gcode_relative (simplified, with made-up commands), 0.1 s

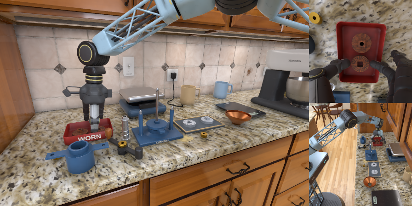R 609 703 950, -1 10 -99, 97 23 1, 52, tips 0 -39 164, 30 95 176, 0 36 167, -30 95 176. Camera 24 553 1234, 94 -15 -31, -16 -99 2

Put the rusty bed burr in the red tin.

G91 G1 X0.0 Y0.1 Z5.6 A0.0 B0.0 C0.0 S52.9
M100 (index) 0.0 1.9 -1.5
M100 (ring) 0.0 2.3 -1.1
